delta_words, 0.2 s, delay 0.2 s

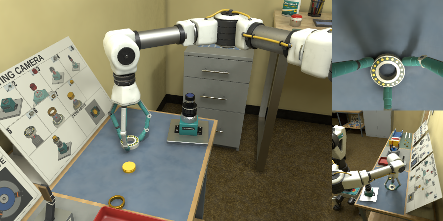R -116 567 744, 0 100 -1, 82 0 -57, 54, tips 0 -33 200, 29 17 200, -29 17 200. Base. Camera 582, 0 52 85, 100 0 0

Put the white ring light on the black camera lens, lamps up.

R up 4 ccw 1 close 17t500513497i482489495m519489495 B500500500
